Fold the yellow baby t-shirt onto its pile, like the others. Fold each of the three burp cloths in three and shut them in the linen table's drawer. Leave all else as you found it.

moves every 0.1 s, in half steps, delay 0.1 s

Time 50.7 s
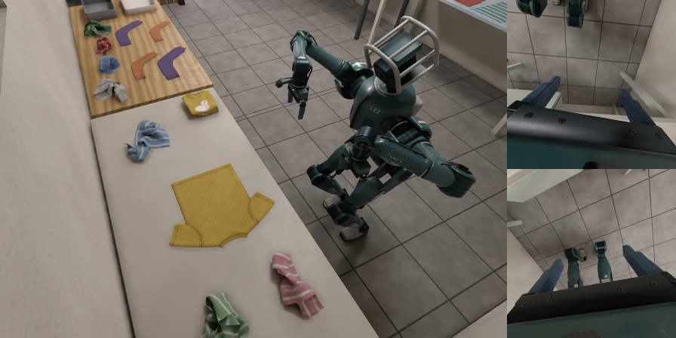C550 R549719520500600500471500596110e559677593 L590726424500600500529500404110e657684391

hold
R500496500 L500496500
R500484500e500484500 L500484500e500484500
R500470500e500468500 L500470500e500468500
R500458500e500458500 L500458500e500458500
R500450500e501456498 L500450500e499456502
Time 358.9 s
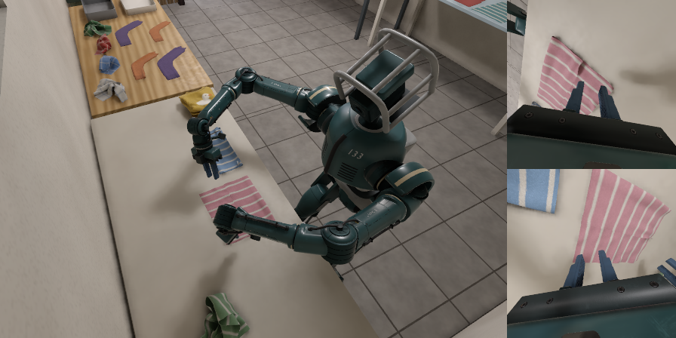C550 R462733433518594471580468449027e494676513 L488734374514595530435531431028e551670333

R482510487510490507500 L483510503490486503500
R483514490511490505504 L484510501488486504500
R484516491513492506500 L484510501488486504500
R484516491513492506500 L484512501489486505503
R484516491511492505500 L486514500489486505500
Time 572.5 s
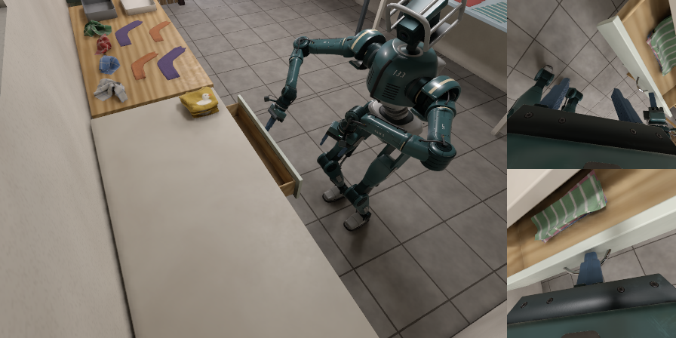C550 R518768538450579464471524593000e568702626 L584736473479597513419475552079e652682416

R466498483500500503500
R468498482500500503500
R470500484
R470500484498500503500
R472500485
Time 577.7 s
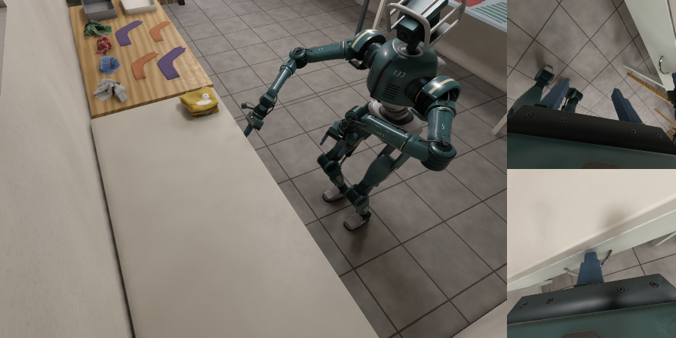C550 R490768524447577463471524592000e560704603 L584736473479597513419475552079e652682416

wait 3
R508498503499500502510
R519496508499500502508
R527496514
R530494516500502500505
R534492517501500498500
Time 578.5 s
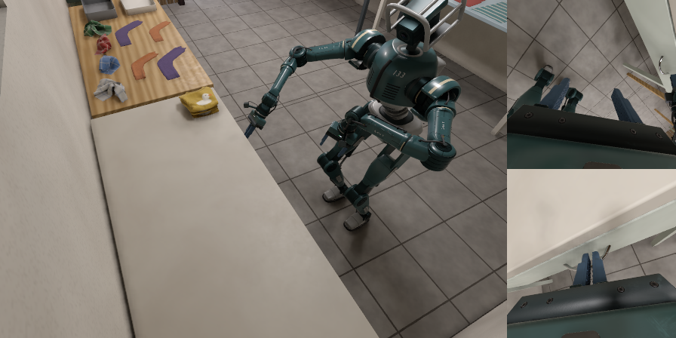C550 R493767526447576463471525592006e561703607 L584736473479597514419475552079e652682416

R536490518501500498510
R538488519502500497500
R541488519502498494509
R539486521502498494500
R541484522503498492509
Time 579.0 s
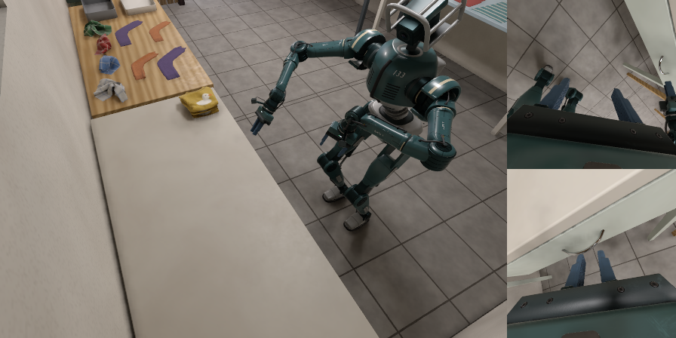C550 R503764530449578464471524593029e563701616 L584736473479597514419475552079e652682416

R543482523503498492500
R543482523503498492509
R541480524503498492500
R541478524502498494509
R541478524502498494500
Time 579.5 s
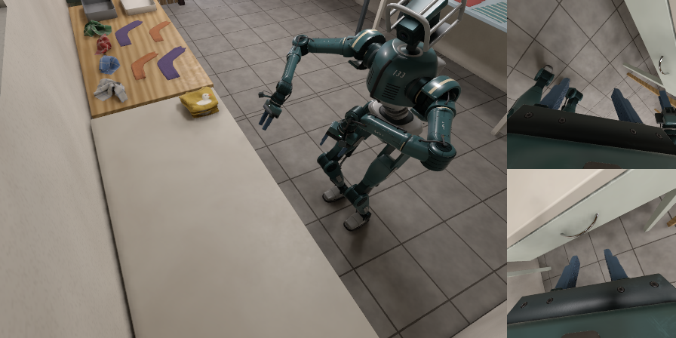C550 R515759537455582465471524593046e566698625 L584736473479597514419475552079e652682416

R540478523503498492508
R537478524503498492500
R534478524502500494507
R534476521502500494500
R532476520502498494506
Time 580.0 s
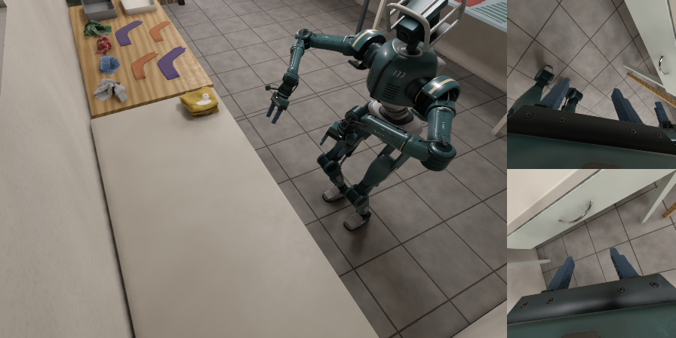C550 R525753543460585466471524593070e570694633 L584736473479597514419475552079e652682416

R528478520502498494500
R524480517502498494504
R521482515
R518486513501500496500
R511492508
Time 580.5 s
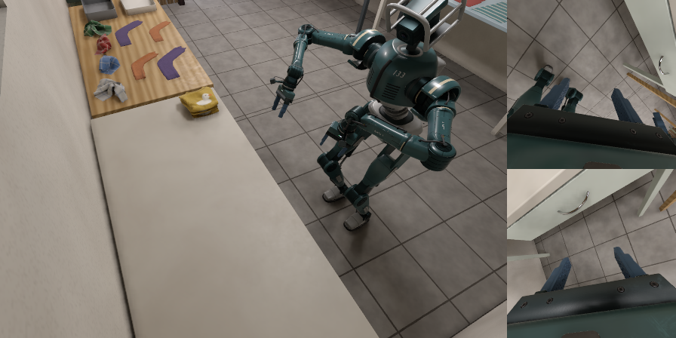C550 R533747548464587467471524593080e573691638 L584736473479597514419475552079e652682416

hold
hold
hold
hold
hold
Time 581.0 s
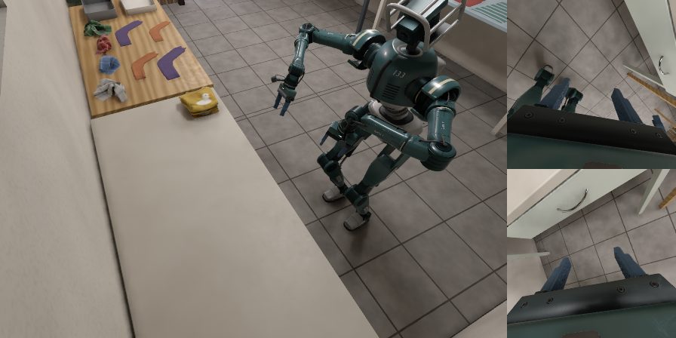C550 R534746549466588467471524593080e574690639 L584736473479597513419475552079e652682416

hold
hold
hold
hold
hold
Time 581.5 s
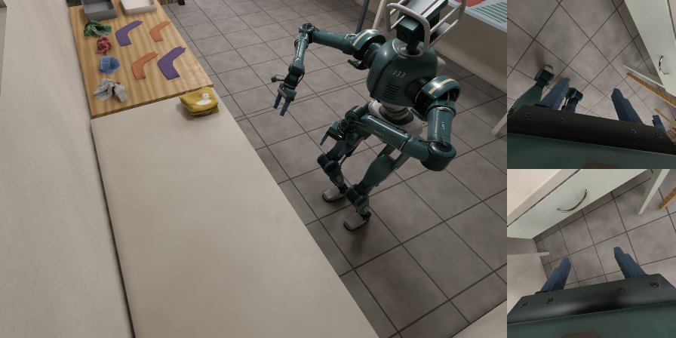C550 R534746549466588467471524593080e574690639 L584736473479597513419475552079e652682416

done
